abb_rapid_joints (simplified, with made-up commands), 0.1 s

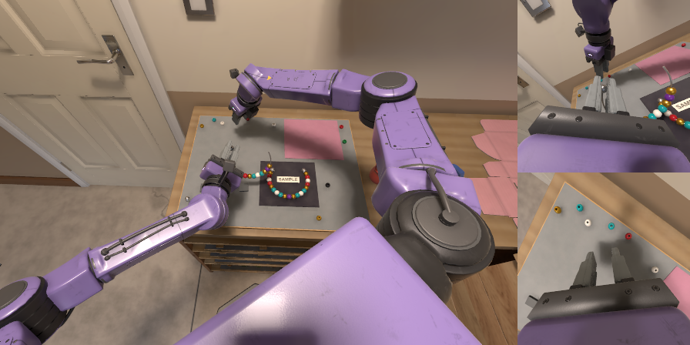R joints 81 48 81 75 63 62 6, 657 -308 892, 37 5 -93, 16 -99 1, 30. L joints 58 12 84 97 -43 53 46, 494 -193 972, 72 -68 -14, -63 -56 -54, 13. Torso joints 803. Base. Head -32 58. Camera 108 -37 1505, 44 -28 -85, -54 -84 0
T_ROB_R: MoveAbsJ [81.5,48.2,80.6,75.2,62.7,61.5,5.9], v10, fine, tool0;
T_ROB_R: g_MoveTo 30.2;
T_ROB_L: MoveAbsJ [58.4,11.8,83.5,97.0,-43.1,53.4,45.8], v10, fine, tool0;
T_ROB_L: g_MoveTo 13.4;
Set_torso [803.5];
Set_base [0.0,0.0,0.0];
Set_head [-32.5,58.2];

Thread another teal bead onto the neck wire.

T_ROB_R: MoveAbsJ [74.9,38.4,84.6,55.4,69.7,50.4,-2.6], v800, fine, tool0;
T_ROB_L: MoveAbsJ [58.4,11.9,83.6,97.1,-43.2,53.4,45.9], v10, fine, tool0;
T_ROB_L: g_MoveTo 0.2;
